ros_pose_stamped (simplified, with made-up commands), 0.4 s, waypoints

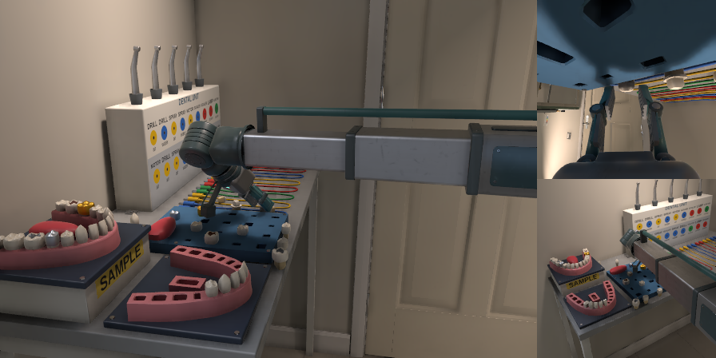R 749 -260 888, -38 -59 -71, 84 -54 0, 36. Base. Camera 538 674 1241, 19 -94 -30, -98 -20 -1
pose: {position: {x: 0.7488, y: -0.2599, z: 0.8885}, orientation: {x: 0.810, y: 0.446, z: -0.334, w: 0.181}}
gripper: {position: 0.0356}
base: {forward: 0.0000, left: 0.0000, turn_left: 0.000}

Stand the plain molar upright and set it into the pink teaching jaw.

pose: {position: {x: 0.7397, y: -0.2743, z: 0.8712}, orientation: {x: 0.808, y: 0.447, z: -0.340, w: 0.179}}
